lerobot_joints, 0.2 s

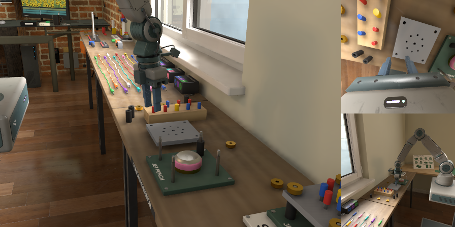R joints 7 37 16 115 -21 26 4, 532 56 92, 8 2 -100, 35 -93 1, 40. Torso joints 529. Base. Camera 327 -883 428, 25 90 -35, 96 -26 2
{"j1.pos": 6.8, "j2.pos": 37.4, "j3.pos": 16.3, "j4.pos": 114.9, "j5.pos": -21.5, "j6.pos": 25.6, "j7.pos": 4.3, "grip.pos": 36, "t1.pos": 528.5, "forward.pos": 0.0, "left.pos": 0.0, "turn_left.pos": 0.0}

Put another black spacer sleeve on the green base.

{"j1.pos": 0.0, "j2.pos": 37.8, "j3.pos": 16.1, "j4.pos": 116.2, "j5.pos": -22.4, "j6.pos": 26.1, "j7.pos": 7.4, "grip.pos": 36, "t1.pos": 528.6, "forward.pos": 0.0, "left.pos": 0.0, "turn_left.pos": 0.0}
